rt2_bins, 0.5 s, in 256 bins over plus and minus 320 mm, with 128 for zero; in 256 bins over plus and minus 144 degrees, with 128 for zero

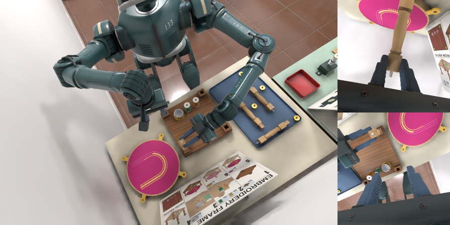R 488 -93 348, 0 0 -100, 0 -100 0, 48. L 559 -30 170, 18 -89 -41, 98 20 0, 23. Base. Camera 785 -4 982, -42 -6 -91, 27 95 -18

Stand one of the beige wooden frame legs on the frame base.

0 128 128 128 128 128 128 143 128 128 129 128 128 128 174 128 128 128
